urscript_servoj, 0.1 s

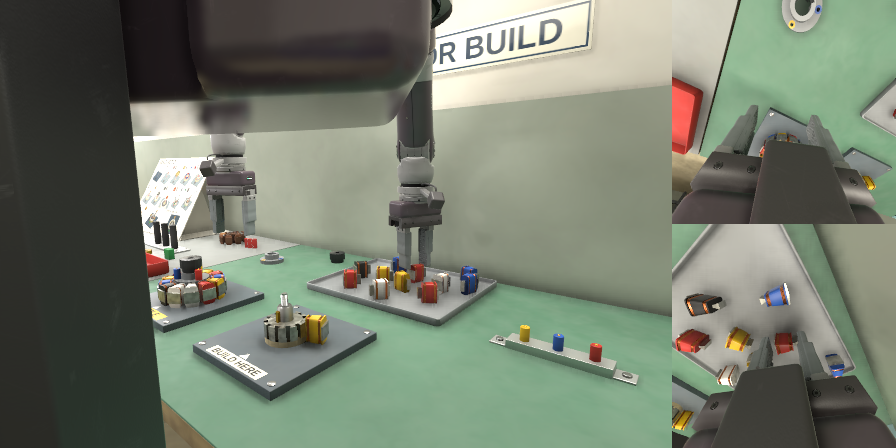R joints 11 71 20 57 0 32 -40, 534 -278 46, 0 0 -100, 49 -87 0, 37. L joints -10 65 20 55 0 41 -9, 562 105 111, 0 0 -100, -32 -95 0, 71. Torso joints 847. Base. Camera -258 -197 259, 98 10 -17, 9 -100 -2
servoj([0.1853, 1.2440, 0.3477, 0.9984, -0.0020, 0.5522, -0.6912]) # right
rq_move(154) # right
servoj([-0.1663, 1.1279, 0.3511, 0.9530, -0.0054, 0.7121, -0.1549]) # left
rq_move(62) # left
set_torso([0.847])
set_base([0.000, 0.000, 0.0000])

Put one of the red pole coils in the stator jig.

servoj([0.1866, 1.2462, 0.3461, 0.9961, -0.0013, 0.5549, -0.6844]) # right
rq_move(217) # right
set_base([0.000, 0.000, 0.0002])
